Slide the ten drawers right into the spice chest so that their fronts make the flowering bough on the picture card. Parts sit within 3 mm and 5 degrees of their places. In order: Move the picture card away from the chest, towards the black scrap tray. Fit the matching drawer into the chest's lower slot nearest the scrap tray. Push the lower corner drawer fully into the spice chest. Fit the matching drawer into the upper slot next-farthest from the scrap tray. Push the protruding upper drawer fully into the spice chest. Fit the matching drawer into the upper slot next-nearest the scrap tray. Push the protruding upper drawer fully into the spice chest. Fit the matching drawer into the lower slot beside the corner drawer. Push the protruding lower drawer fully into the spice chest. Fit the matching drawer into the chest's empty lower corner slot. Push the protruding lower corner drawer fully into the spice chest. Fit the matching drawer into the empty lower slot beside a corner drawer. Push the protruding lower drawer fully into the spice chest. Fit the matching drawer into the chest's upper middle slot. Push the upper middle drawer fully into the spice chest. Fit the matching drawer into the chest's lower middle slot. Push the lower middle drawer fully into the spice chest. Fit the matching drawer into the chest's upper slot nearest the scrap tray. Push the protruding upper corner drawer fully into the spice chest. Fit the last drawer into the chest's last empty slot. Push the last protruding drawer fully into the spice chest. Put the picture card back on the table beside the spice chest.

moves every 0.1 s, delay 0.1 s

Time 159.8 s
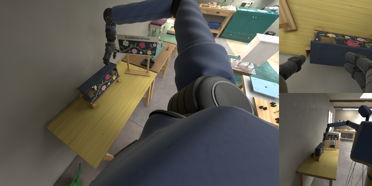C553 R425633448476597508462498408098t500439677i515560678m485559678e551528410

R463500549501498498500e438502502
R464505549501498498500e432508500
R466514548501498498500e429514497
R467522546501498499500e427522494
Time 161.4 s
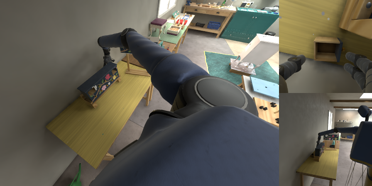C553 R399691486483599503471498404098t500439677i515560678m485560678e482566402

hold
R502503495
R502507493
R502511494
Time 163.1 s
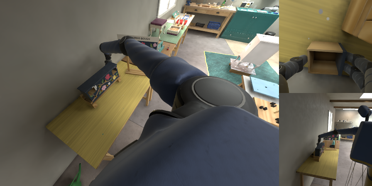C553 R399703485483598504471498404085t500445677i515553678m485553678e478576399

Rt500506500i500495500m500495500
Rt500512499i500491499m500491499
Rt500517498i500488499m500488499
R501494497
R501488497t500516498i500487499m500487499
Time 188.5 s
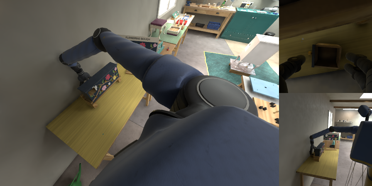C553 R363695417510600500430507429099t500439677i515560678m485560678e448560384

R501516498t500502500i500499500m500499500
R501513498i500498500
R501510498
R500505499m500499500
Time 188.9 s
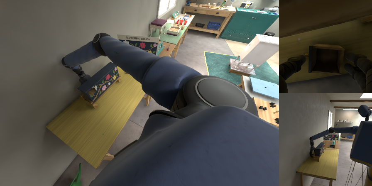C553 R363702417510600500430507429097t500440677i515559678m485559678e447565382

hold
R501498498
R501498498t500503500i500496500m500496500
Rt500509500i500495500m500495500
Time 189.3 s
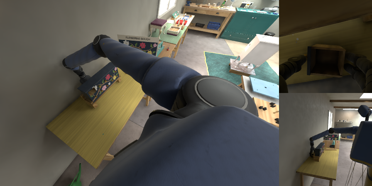C553 R363704417510600500430507429096t500440677i515558678m485559678e447567382

Ri500495500m500495500
Rt500502500i500495500m500495500
Ri500499500m500499500
Rt500506500i500495500m500495500
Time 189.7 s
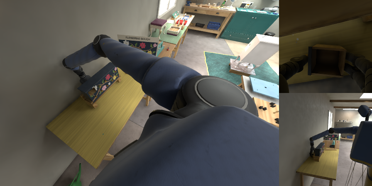C553 R363704417510600500430507429086t500446677i515555678m485555678e447567381

Rt500514499i500491500m500492500
Rt500518498i500488499m500488499
R501497498i500488499
R501491498t500518498i500486499m500487499
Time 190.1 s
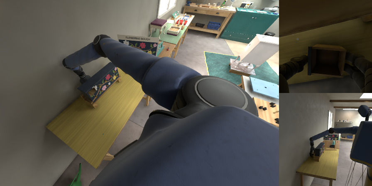C553 R363704417510600500430507429085t500446677i515554678m485554678e447567381

R500484499
R500475499
R501470497
R501472498
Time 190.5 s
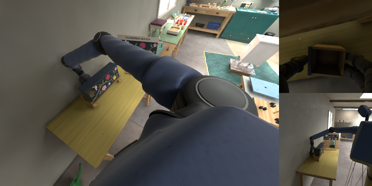C553 R363698417509600500430507429084t500446677i515553678m485553678e448563383

R501480498
R501490498
hold
hold
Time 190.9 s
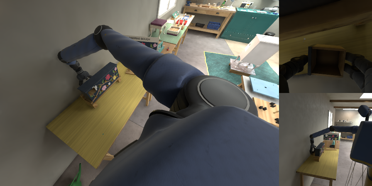C553 R363690417509600501430507429084t500446677i515553678m485553678e450557385

hold
R500507499e491508492
R500517499
R500525498
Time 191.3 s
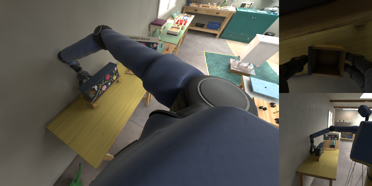C553 R363691417510600500430507429084t500446677i515553678m485553678e449557385

R501526499
R501522498
R500513498t500514499i500490500m500490500
R501505498t500505500i500497500m500497500
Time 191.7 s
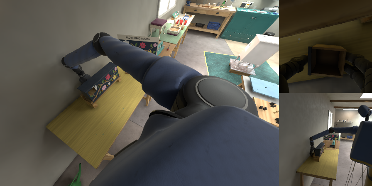C553 R363702417510600500430507429084t500446677i515553678m485553678e447565382

Rt500499500i500501500m500501500
Rt500498500i500502500m500502500
Rt500497500i500503500m500503500
hold
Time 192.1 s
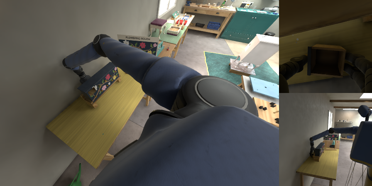C553 R363703417510600500430507429087t500445677i515555678m485555678e447566382

Ri500501500
R500496498
R500494498t500504500i500496500m500495500
Ri500495500
Rt500504500i500495500m500495500
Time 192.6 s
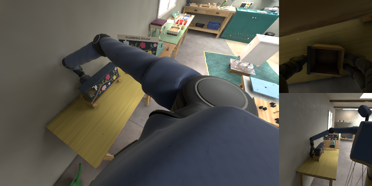C553 R363703417510600500430507429090t500443677i515556678m485556678e447566382

Rt500504500i500495500m500495500
Rt500499500i500499500m500499500
Rt500506499i500496500m500496500
Rt500512499i500491500m500492500
Rt500518498i500487499m500488499
R501497498t500516498m500488499
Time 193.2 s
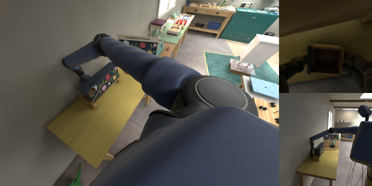C553 R363702417510600500430507429081t500448677i515551678m485551678e447566382

R501491498t500518498i500486499m500486499
R501484499t500517498
R501475499
R501470498
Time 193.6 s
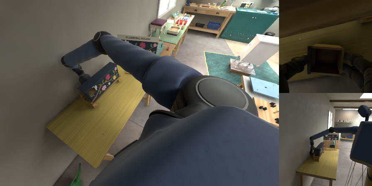C553 R363699417509600500430507429080t500448676i515551678m485551678e448563383

R501472498
R500481498
R500489499
hold
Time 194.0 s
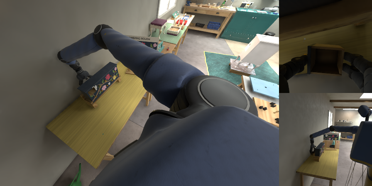C553 R363689417509600501430507429080t500448676i515551678m485550678e450556385

hold
hold
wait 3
R501498498
hold
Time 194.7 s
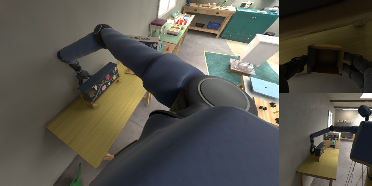C553 R363688417510600500430507429080t500448676i515551678m485550678e450556385

hold
R500490498
R500481498e496491498
R501470498e499483499
R501462498e500479499
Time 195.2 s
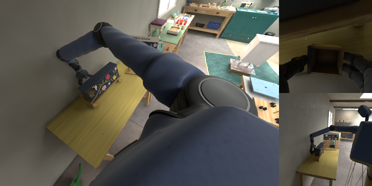C553 R363685417510600500430507429080t500448676i515551678m485550678e451553386

R500455498
R502454497499500499500
R500446499
R501448497
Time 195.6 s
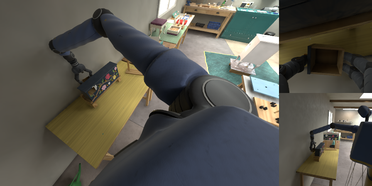C553 R363666417509600500430507429080t500448676i515550678m485550678e454540388

R502446496
R503443494e501463494
R506442492500503500500e503456493
R510441487500507500500e508454493
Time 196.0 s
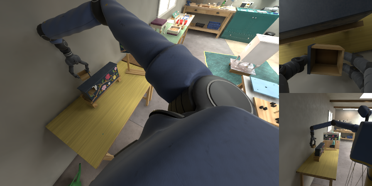C553 R364644416509600500430507429080t500448676i515550678m485550678e458525388

R522450478499510499500e520459499
R532458469499512499500e532464506
R541473463499513500500e540469511
R546486459499515500500e544480514
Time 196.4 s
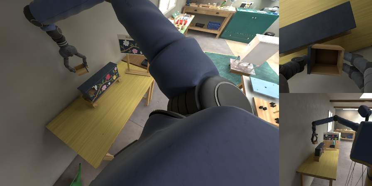C553 R373623408509600500421507439080t500448676i515550678m485550678e470505389

R549495457499516499500e545494518
R549499456498517499500e544503519
R548502457498518499500e543507518
R548504457498519500500e543510517
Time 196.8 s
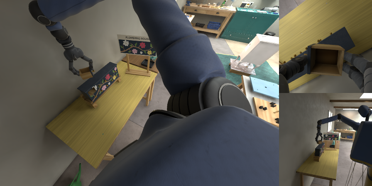C553 R393620391508600498409506459080t500448676i515550678m485550678e490499396

R548507457498519500500e541512516
R548512458499519499500e537515515
R544521459499519499500e530521514
R538532462498519499500e523526513
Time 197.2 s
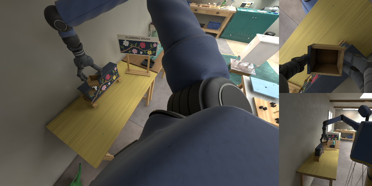C553 R413623373506600496401506486080t500448676i515550678m485550678e508502402

R529544467498519500500
R520552474499518500500
R512558480499517500500e497542510
R506561485500516500500e491543508
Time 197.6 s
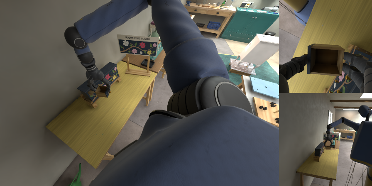C553 R426641360504600493401505514080t500448676i515550678m485550678e513515408

R502561490500515500500e491544507
R500561493500514500500e492545506
R500562496500513501500e493546504
R499561498500511501500
